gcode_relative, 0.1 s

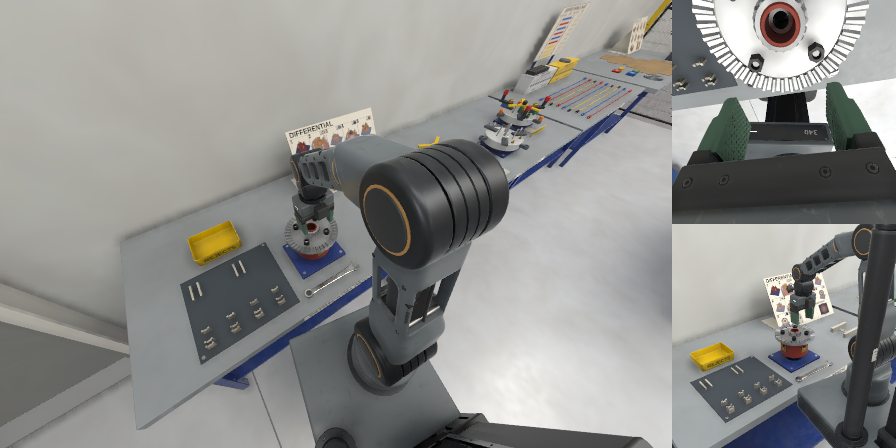R 414 30 1072, 1 0 -100, 21 -98 0, 72. Base. Camera 10 137 1564, 58 -25 -77, -39 -92 0

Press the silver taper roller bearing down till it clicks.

M2
